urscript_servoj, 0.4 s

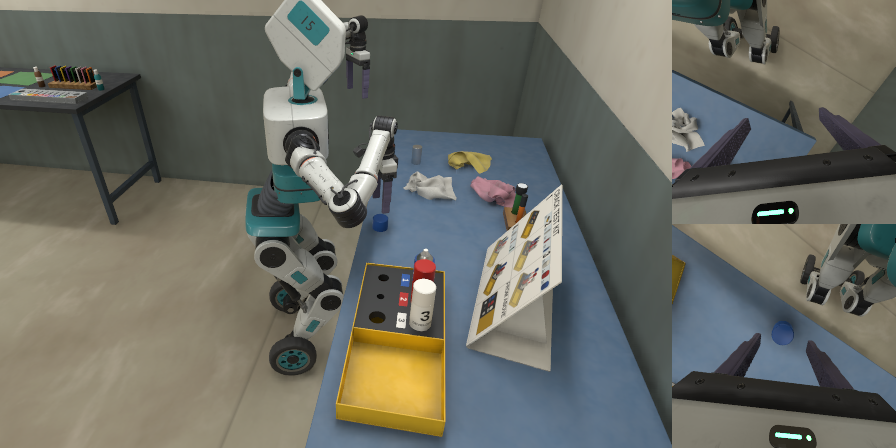R joints 69 73 -43 135 -75 113 56, 294 -298 101, 0 0 -100, -12 99 0, 85. L joints 158 67 -120 111 -54 114 -118, 314 343 258, 0 0 -100, -31 95 0, 128. Torso joints 279. Base. Camera 13 -1537 888, 9 82 -57, 99 -12 -1
servoj([1.2016, 1.2740, -0.7557, 2.3647, -1.3050, 1.9674, 0.9770]) # right
rq_move(86) # right
servoj([2.7649, 1.1765, -2.0885, 1.9339, -0.9493, 1.9810, -2.0510]) # left
rq_move(0) # left
set_torso([0.279])
set_base([0.000, 0.000, 0.0000])

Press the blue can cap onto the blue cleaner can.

servoj([1.1188, 1.3126, -0.7798, 2.3961, -1.3839, 1.8920, 0.9457]) # right
rq_move(92) # right
servoj([2.7641, 1.1779, -2.0892, 1.9361, -0.9507, 1.9794, -2.0507]) # left
set_torso([0.280])
